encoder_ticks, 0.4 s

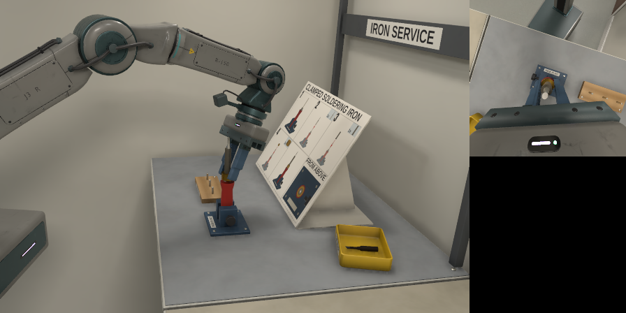R joints -33 54 1 55 -2 94 -5, 550 319 128, -31 -24 -92, -64 77 1, 26. Torso joints 488. Camera 630 -629 504, -7 94 -33, 100 8 3
1668,2659,2056,2678,2021,3117,1986,26,488

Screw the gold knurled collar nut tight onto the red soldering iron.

1718,2611,2005,2775,2251,3021,2447,0,488
